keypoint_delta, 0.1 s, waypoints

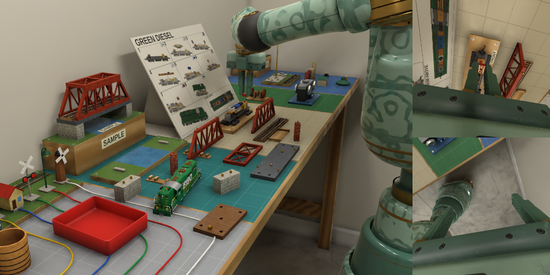R 578 129 1505, 0 100 0, 64 0 76, 110. L 123 340 1344, 1 100 2, 90 0 -43, 12. Base. Camera 421, 0 34 94, 100 0 0

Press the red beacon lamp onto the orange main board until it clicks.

R500500500 L500500499489499506509500496 B500499500
